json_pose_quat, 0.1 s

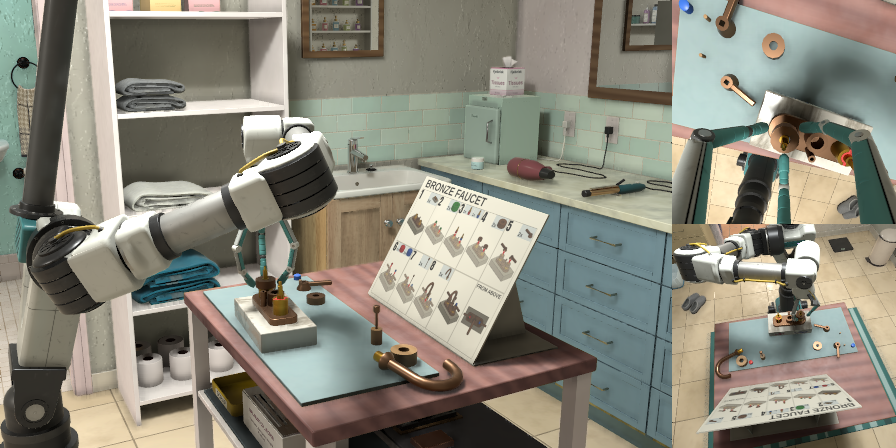R 448 -27 100, 0 0 -100, -25 -97 0, 50, tips 0 -32 200, 27 16 199, -27 16 199. Base. Camera -34 -1403 581, 41 88 -25, 91 -42 -1
{"arm": {"position": [0.448, -0.027, 0.100], "rotation": [0.001, -0.992, 0.128, 0.000], "gripper": 0.050, "thumb": [0.000, -0.032, 0.200], "index": [0.027, 0.016, 0.199], "middle": [-0.027, 0.016, 0.199]}, "base": [0.000, 0.000, 0.000]}

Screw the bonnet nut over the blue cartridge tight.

{"arm": {"position": [0.447, -0.027, 0.100], "rotation": [0.001, -0.987, -0.163, 0.000]}}
